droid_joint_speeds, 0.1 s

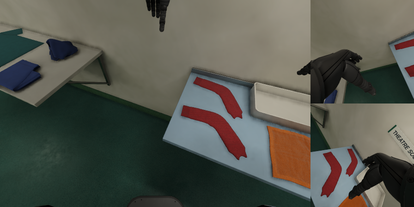R joints 39 123 -27 125 108 -53 21, 379 -407 435, 0 0 -100, 100 0 0, 81, tips 13 -10 103, 18 89 104, 3 90 105, -11 90 102, -24 88 86. L joints 136 8 -117 77 106 -68 64, 569 -20 511, 0 0 -100, -100 0 0, 81, tips 13 10 103, 18 -89 104, 3 -90 105, -11 -90 102, -24 -88 86. Torso joints 830. Base. Head 0 52. Camera 129 -2 674, 62 0 -78, 0 -100 0

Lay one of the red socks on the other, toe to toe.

[-0.05, -0.07, -0.03, -0.10, -0.01, 0.00, -0.07, 0.00, 0.000, 0.000, 0.000, 0.000, 0.000, 0.000, 0.000, 0.000, 0.000, 0.000, 0.000, 0.000, 0.000, 0.000, 0.000, -0.07, -0.11, 0.00, -0.16, 0.01, -0.02, -0.05, 0.00, 0.000, 0.000, 0.000, 0.000, 0.000, 0.000, 0.000, 0.000, 0.000, 0.000, 0.000, 0.000, 0.000, 0.000, 0.000, 0.000, 0.039, -0.040, -0.11, 0.00, 0.00]
